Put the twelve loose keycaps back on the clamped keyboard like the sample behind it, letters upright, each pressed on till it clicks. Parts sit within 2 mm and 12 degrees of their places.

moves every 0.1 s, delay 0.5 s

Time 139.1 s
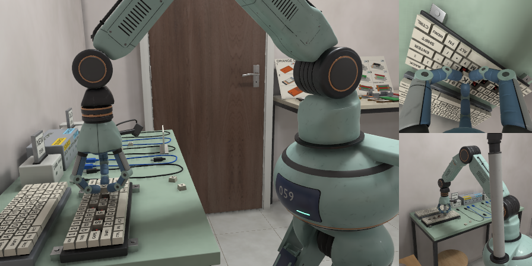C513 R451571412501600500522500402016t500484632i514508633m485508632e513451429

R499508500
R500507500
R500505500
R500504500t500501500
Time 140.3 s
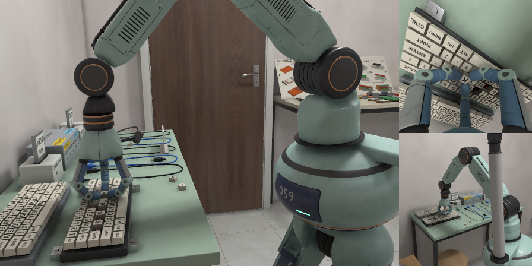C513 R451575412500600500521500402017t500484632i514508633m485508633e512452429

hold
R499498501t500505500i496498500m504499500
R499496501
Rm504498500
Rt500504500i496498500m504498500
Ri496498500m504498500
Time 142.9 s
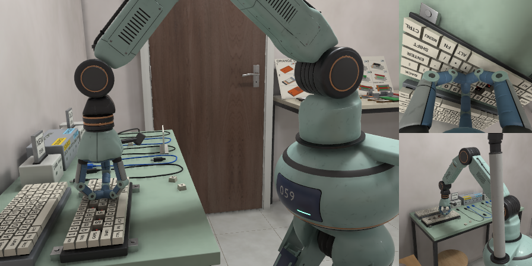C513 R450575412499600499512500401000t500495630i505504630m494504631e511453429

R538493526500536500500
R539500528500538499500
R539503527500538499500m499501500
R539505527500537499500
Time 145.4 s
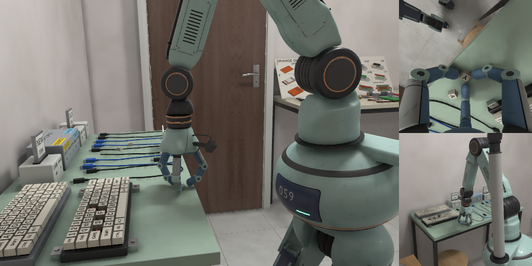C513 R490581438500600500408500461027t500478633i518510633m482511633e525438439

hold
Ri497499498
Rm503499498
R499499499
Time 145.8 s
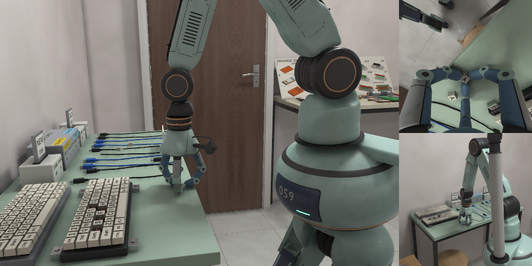C513 R490582438500600500408500461016t500484633i514508634m486508634e524439439

R497493497500497500500t500501500
R493486493500493500500
R484483484500484500500
R473483474500474500500
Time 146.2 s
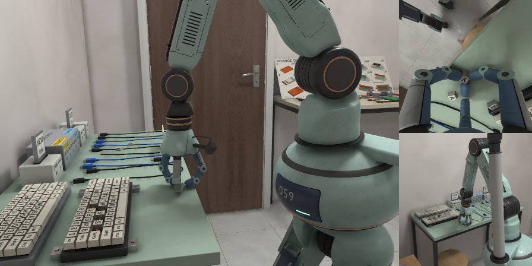C513 R490582438500600500408500461016t500484632i513507633m485507632e524439439

R466484468500468500500
R462486465500465500500
R461490463500463500500m503499499
R461493463499463500500
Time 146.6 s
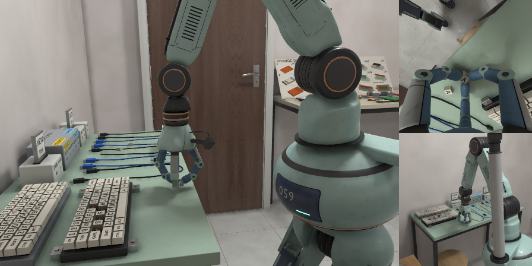C513 R487578436500600500411500454016t500484632i513507633m485508632e526438439

R461495464499463500500
R462498465500464501500
R467501469500469501500
R473503474499474501500
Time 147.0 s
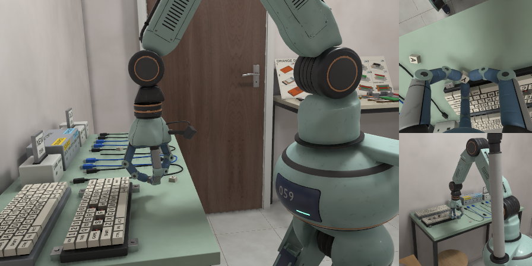C513 R472571423500600501443501418016t500484632i513507633m485508632e525439435

R482504482499482501500
R489504489500489501500
R495502495500495500500
hold
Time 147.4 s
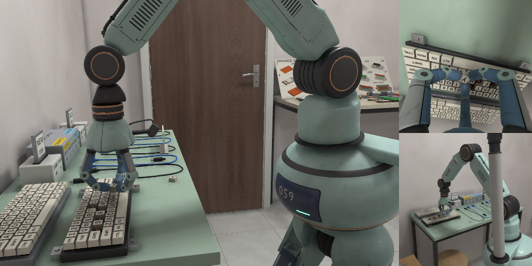C513 R455570408500600501494501400016t500484632i513507633m485508633e517447428

hold
hold
hold
R499503500500499500500
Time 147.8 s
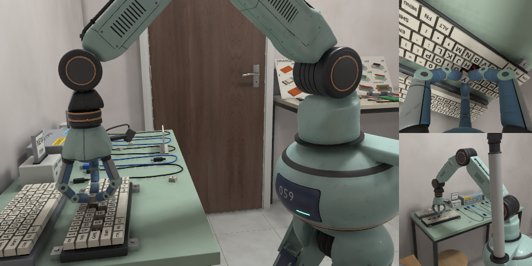C513 R448571401500600501518500402016t500484632i513507633m485508633e512454424

R499506500500498500500
R500508501500498500500
R500508501
R500506500i497498498
R500503500i498499499m502499499
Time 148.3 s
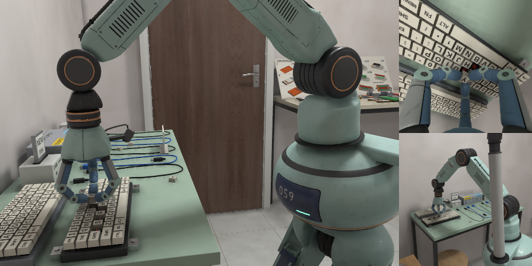C513 R448571401500600500518500402016t500484632i513507633m485508633e512454424

R500501500t500501500i499500500m501500500
Rt500499500i501501500m499501500
Rt500497500i502501500m498501500
Ri502501500
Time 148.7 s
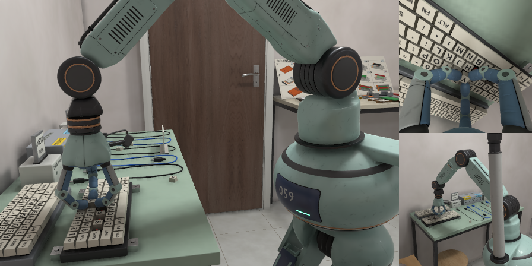C513 R447574401500600500520500402016t500484632i513507633m485508633e510456424

Rt500499500
hold
hold
hold
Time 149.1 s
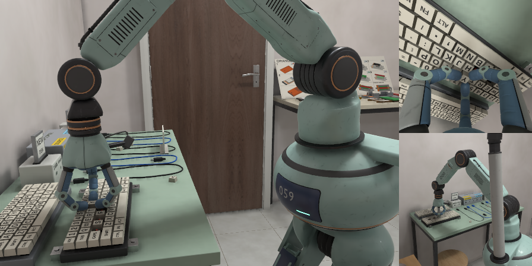C513 R447575401500600500520500402018t500483632i514508633m485508633e510456424

Ri501501500
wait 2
R500498501t500505500i496498500m505498500
R499496501
R499497501t500505500i496498500
Rt500504500i496498500m505498500
Rt500504500i496498500m504498500
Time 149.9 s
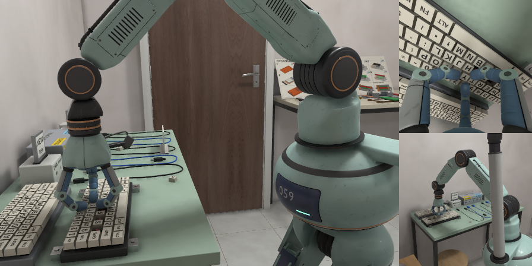C513 R447575401500600500520500402021t500481632i516509632m484508632e510456424

Rt500504500i496498500m504498500
R500501500t500504500i496497500m504497500
R500502500t500504500i496497500m504497500
R500504500t500504500i495497500m504498500
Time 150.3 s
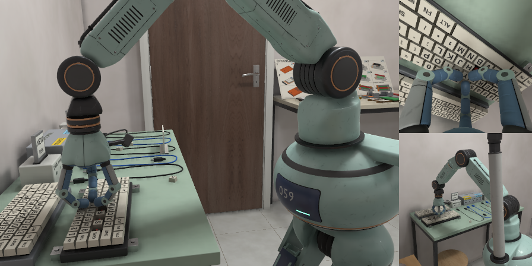C513 R447574401500600500520500402011t500487632i512507633m488507633e510456424

R500507500t500501499i497499498m502499498
R500511500t500503498i496498497m504498497
R500514500500500500500t500510492i486492488m514492488
R500516500t500517487i477488479m522487479
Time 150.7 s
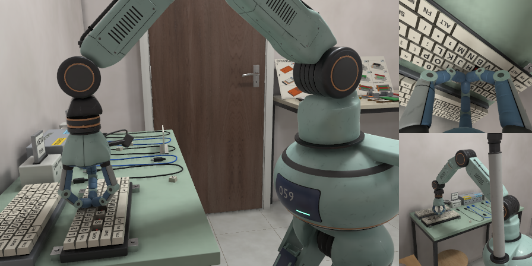C513 R447574401500600500520500402001t500491632i508504633m493504633e510456424

R500518501t500521483i473485472m526485471
R501518501t500519485i475486475m525485474
hold
hold
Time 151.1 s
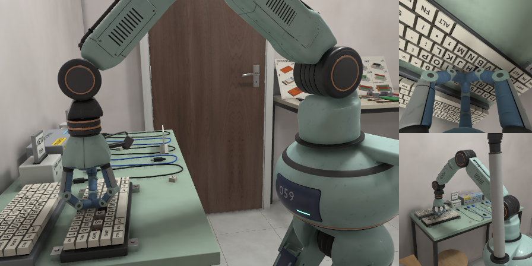C513 R447575401500600500520500402000t500492632i508504632m494504632e510457424

R501509501t500516488i477487479m522487478
R503500504t500504495i490495491m510494490
R511490516500504499500t500490501i506504500m493503500
R520481530500509500500t500485502i512508502m487507502
R529482542500512500500i512508503
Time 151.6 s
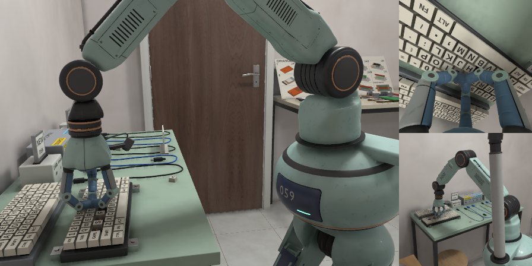C513 R447575401499600499520500402000t500494630i506503630m495504630e509457424

R534490550500514500500
R536498553500515499500
R536502553501516499500
R535507552501516499500
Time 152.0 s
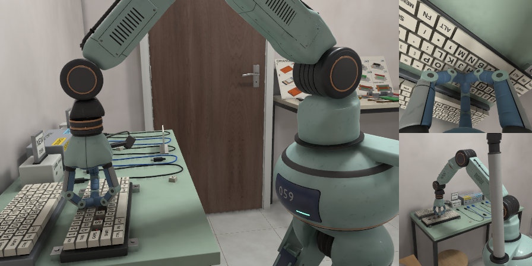C513 R449574404500600500518500402000t500492630i507503629m494503630e511454425

R534510551501515500500
R530511545501512500500
R524510536501510499500
R517508525501508499500
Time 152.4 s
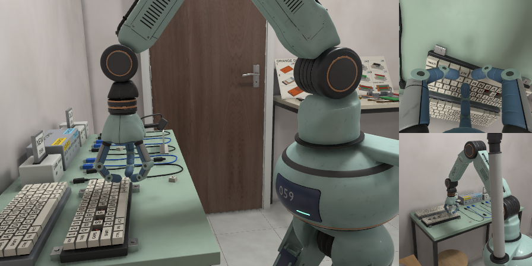C513 R463569424499600499498499400025t500479632i518510632m482510633e521442435

R511506515500505499500
R505504507500502500500
hold
R500500500
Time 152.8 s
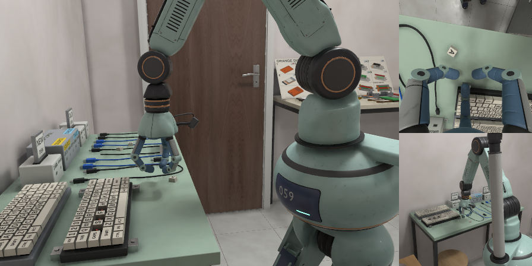C513 R478573444499600499477499403026t500479632i518511632m482510633e526437443

hold
hold
hold
R500506499
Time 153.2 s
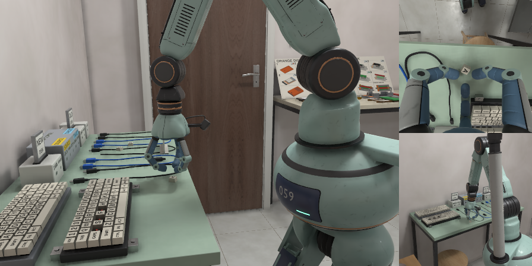C513 R484575452500600499469499405026t500479632i518511632m482510633e526437446

R500511499
R500512499
R500511499
R500509499
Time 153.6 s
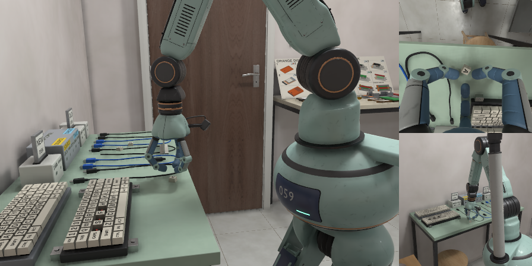C513 R484575452500600500469500405026t500479632i518511632m482510633e526437446

R500506500t500505500i496498500m505498500
R500503500
R500502500t500505500i496498500m505497500
Rt500504500i496497500m505497500
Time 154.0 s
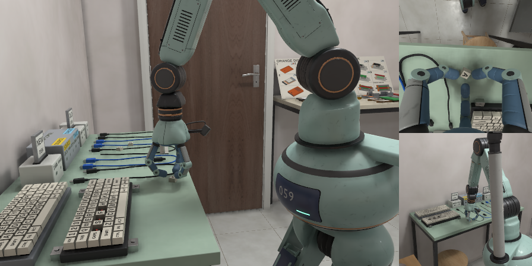C513 R484579451500600500469500405026t500479632i518511632m482510633e523439446

Rt500501500i500499500m501499500
Rt500500499i497499498m503498498
Ri496499497m503498497
hold
